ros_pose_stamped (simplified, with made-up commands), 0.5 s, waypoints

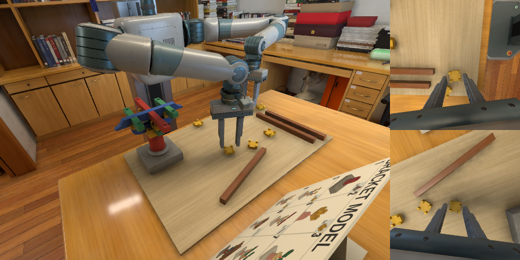R 630 -27 797, 0 0 -100, -50 -87 0, 46. L 457 269 797, 0 0 -100, -99 -16 0, 46. Base. Camera 1012 -413 1223, -70 45 -56, 58 81 -7
right_pose: {position: {x: 0.6302, y: -0.0272, z: 0.7973}, orientation: {x: 0.966, y: -0.257, z: 0.000, w: 0.000}}
right_gripper: {position: 0.0455}
left_pose: {position: {x: 0.4566, y: 0.2693, z: 0.7968}, orientation: {x: -0.762, y: 0.648, z: 0.000, w: 0.001}}
left_gripper: {position: 0.0457}
base: {forward: 0.0000, left: 0.0000, turn_left: 0.000}

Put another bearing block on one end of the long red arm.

right_pose: {position: {x: 0.6285, y: -0.0274, z: 0.7659}, orientation: {x: 0.966, y: -0.257, z: 0.000, w: 0.000}}
left_pose: {position: {x: 0.4565, y: 0.2695, z: 0.7968}, orientation: {x: -0.762, y: 0.648, z: 0.000, w: 0.001}}
base: {forward: 0.0001, left: 0.0000, turn_left: 0.000}
